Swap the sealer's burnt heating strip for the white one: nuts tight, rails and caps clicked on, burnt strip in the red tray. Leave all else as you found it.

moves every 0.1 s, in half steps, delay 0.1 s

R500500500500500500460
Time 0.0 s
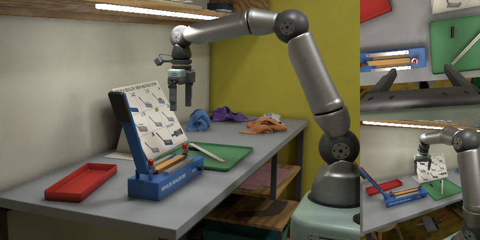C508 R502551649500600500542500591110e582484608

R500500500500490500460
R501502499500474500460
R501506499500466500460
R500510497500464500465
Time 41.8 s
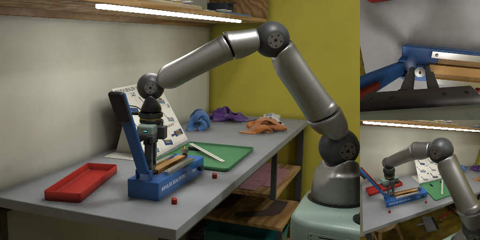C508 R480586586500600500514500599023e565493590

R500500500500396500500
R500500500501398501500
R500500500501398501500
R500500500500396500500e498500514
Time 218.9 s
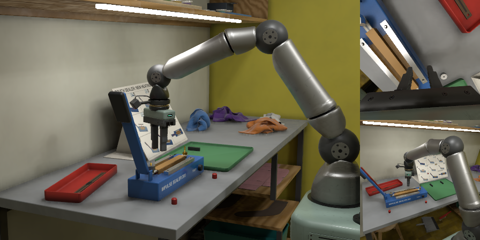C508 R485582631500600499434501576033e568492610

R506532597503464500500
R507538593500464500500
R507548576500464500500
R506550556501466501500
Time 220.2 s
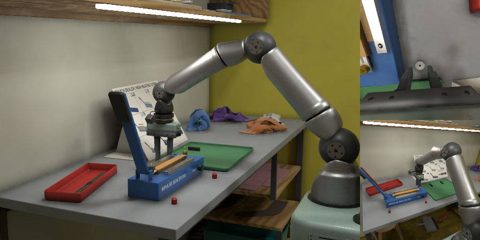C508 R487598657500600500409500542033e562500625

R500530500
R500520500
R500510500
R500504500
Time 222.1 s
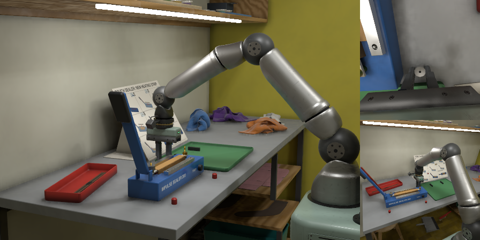C508 R487601657500600500407500537023e562501626

R511450491500462500500
R518448484500462500500
R523448480500462500500
R527452476500462500500
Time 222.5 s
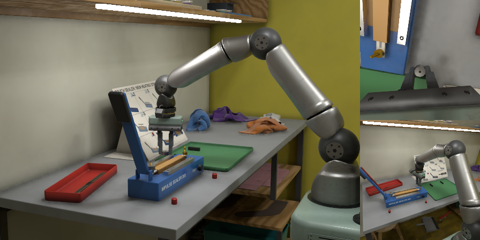C508 R489591655500600500400500509023e568496625

R531458472500464497500
R535464470500464497500
R538470467500462500500
R538476467500462500500
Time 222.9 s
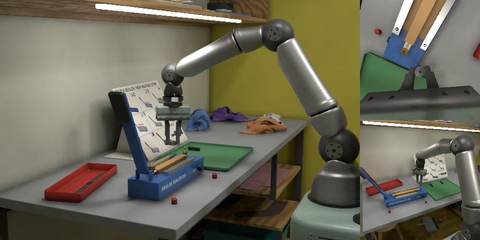C508 R496581649500600500402500480023e576490622

R535484467499464499500
R530494473499464499500
R522500482500464500500
R511502491500476500500
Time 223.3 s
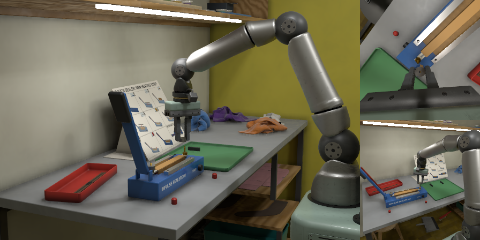C508 R504577642500600500412500452023e585485618

R503502497500490500500
R500502500500496500500
hold
hold
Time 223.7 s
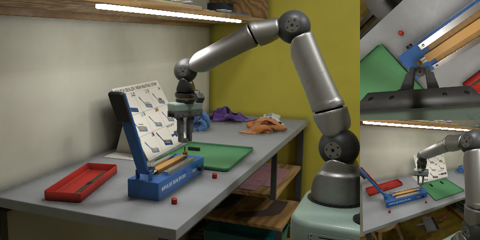C508 R505578641500600500418500442023e586484617

R500506500
R500512500
R499514499
R499512499
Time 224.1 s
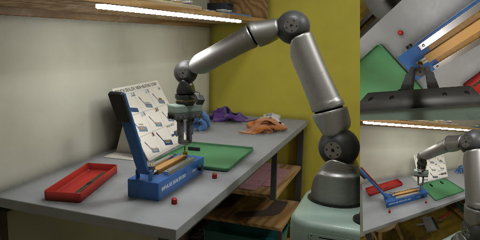C508 R505580641500600500418500442023e585485618

R500510500
R500510500
hold
hold
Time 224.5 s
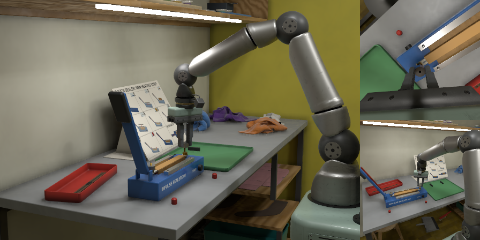C508 R505582641500600500418500442023e585485618

hold
R501508499
R501516499500496500500
R500512500500474500500
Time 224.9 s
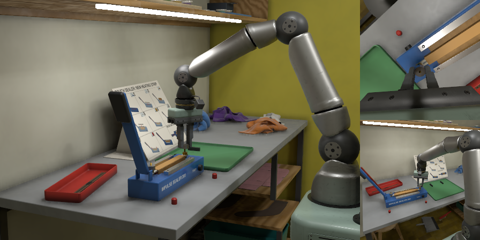C508 R505583641500600500419500442023e584485618

R500504500500450500500
R500500500500440500500
R500500500500442500500
R500504500500464500500
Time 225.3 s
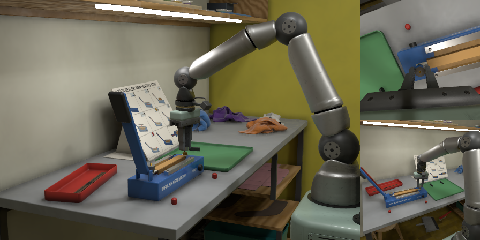C508 R505584641500600500445500416023e584486620

R500508500500496500500
R500506500500542500500
R500502500500582500500
R501500499500598500500
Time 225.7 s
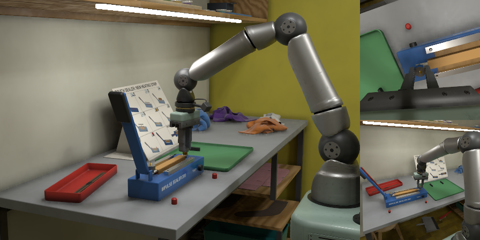C508 R505585641500600500435500424023e584486621

R501500499500602500500
R501500499500602500500
R501500499500600500500
R501500499500600500500
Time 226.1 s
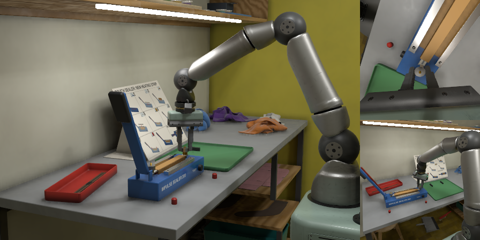C508 R505585641500600500400500492023e583485617

R501500499500602500500
R501500499499602501500
R500500500499600501500
R500500500500600500500
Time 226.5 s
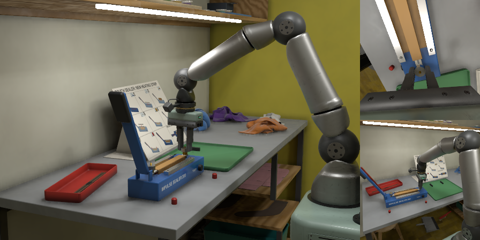C508 R505585641500600500423500564023e582485614

R500500500500602500500
R500500500500602500500e492500479
R500500500500600500500
R500500500500600500500
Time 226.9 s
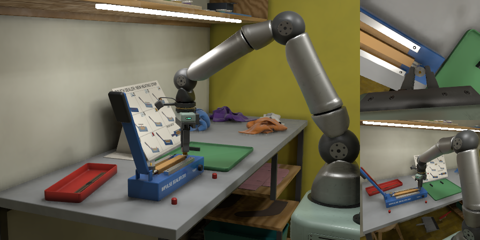C508 R505585641500600500491500600023e580485611

R500500500500600500500
R500500500500600500500
R500500500499602501500
R500502500500602500500
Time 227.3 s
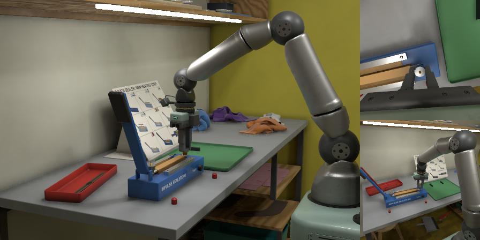C508 R505585641500600500563500577023e579485608

R500502500500600500500
R500502500499600501500
R500502500500602500500
R500502500500602500500
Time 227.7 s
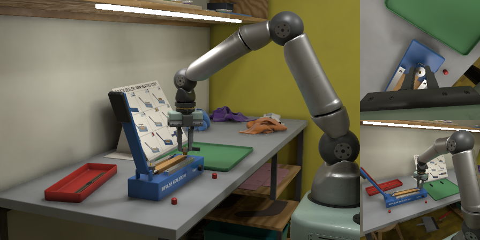C508 R505585641500600500599500510023e578486604

R500502500500602500500
R500502500500600500500
R500502500500600500500
R500502500500600500500
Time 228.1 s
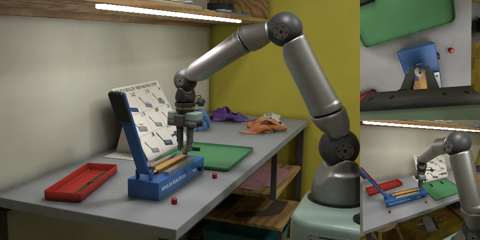C508 R505585641500600500578500437023e576486601

R500502500500602500500
R501502499500602500500
R501502499500594500510e489506474
R501502499500558500500
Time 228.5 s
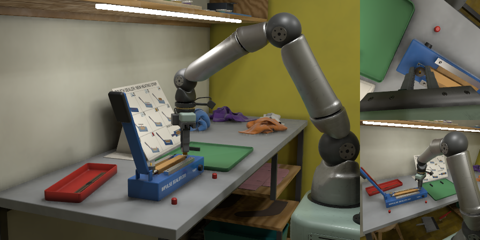C508 R505585641500600500511500401026e574487597

R500500500
hold
hold
hold
hold
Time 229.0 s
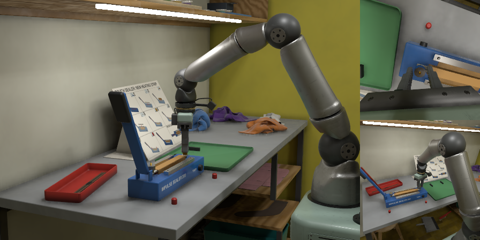C508 R505586641500600500494500400033e573488595

R500500500500456500500
R500500500500410500500
R500500503500398500500
R500500500500396500500
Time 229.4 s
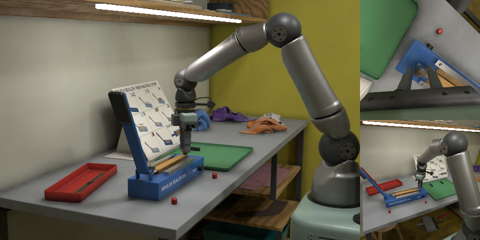C508 R505586641500600500538500407033e574487597

R500500500500396500500
R500500500500396500500
R500500500500396500500
R500498500500396500500
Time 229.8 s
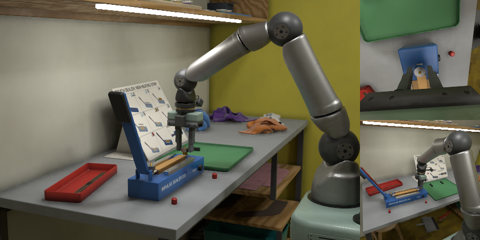C508 R505586641500600500593500463033e576486601

R500500500500396500500
R500500500500398500500
R500500500500396500500
R500500500500396500500
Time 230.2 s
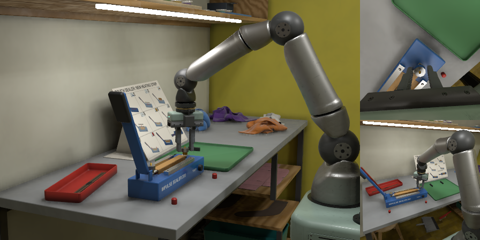C508 R505586641500600500591500541033e578486605

R500500500500396500500
R500500500500396500500
R500500500500396500500
R500500500500396500500
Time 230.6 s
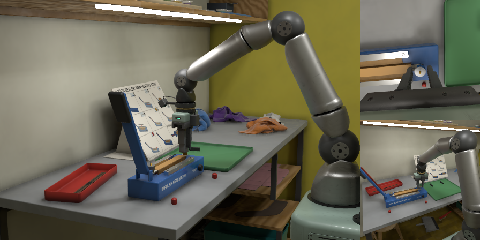C508 R505586641500600500533500594033e579485609

R500500500500396500500
R500500500500398500500
R500500500501398501500
R500500500501396501500
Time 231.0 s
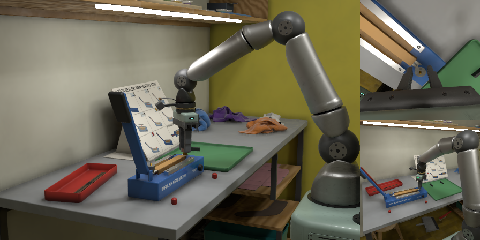C508 R505586641500600500456500590033e580485612

R500498500500396500500
R500500503501396499500
R500500500501396499500
R500500500500396500500
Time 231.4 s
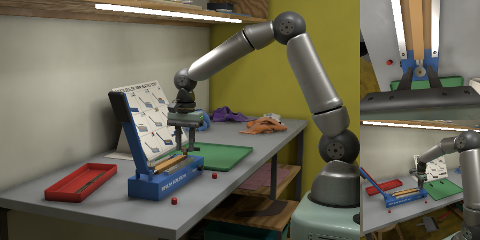C508 R505586641500600500405500530033e582485615

R500500500500396500500
R500500500500396500500
R500500500500396500500
R500500500500404500500
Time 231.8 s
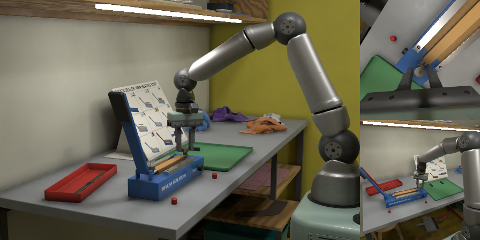C508 R505586641500600500412500452033e583486618

R500500500500440500500
hold
hold
R500502500500500500467
